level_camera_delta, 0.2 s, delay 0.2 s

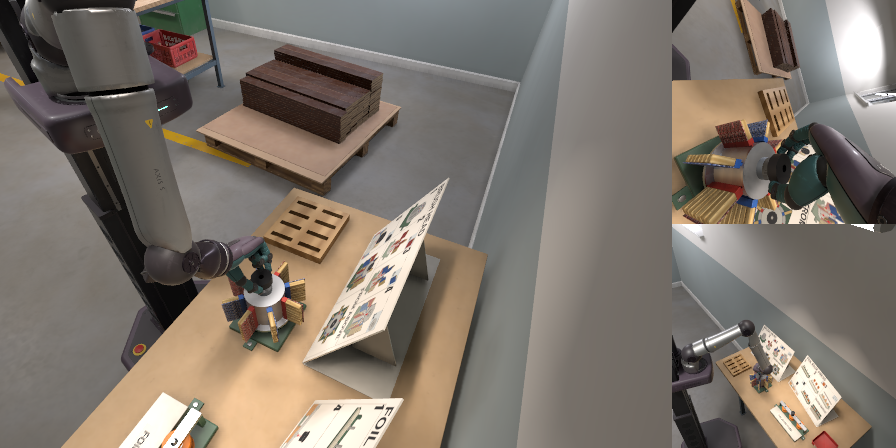R -134 621 462, 47 88 -2, 8 -1 100, 37, tips 15 20 124, 23 72 125, 6 71 125, -10 43 56, -22 42 51. Base. Camera 1625, 2 71 71, 100 -3 0

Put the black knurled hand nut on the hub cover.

R500504500500500500485t501516497i499491498m500492498r500500500l501500500 B500500500
